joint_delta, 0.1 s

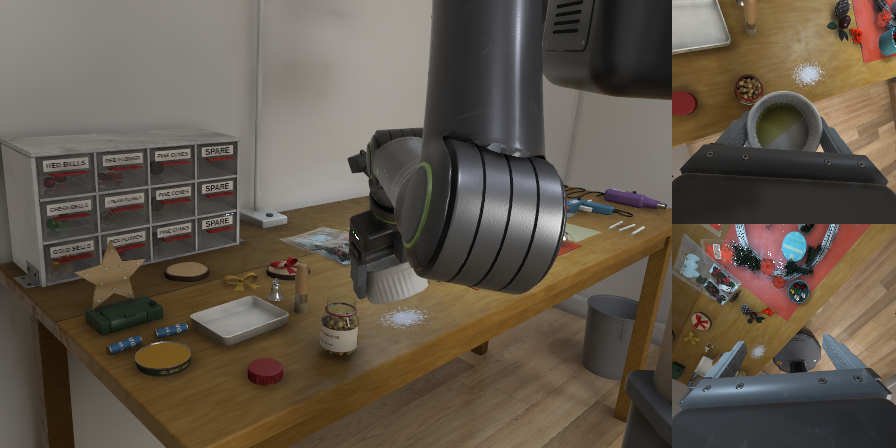R joints 64 -22 55 -3 -115 31, 594 80 345, 0 0 -100, 0 -100 0, 110. L joints -45 7 135 15 -64 -159, 225 272 136, 47 -6 -88, 39 -88 26, 89. Torso joints 841. Camera -552 352 440, 96 0 -29, 2 -100 6

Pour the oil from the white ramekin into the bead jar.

R501500499500501500500 L523579480576495564490
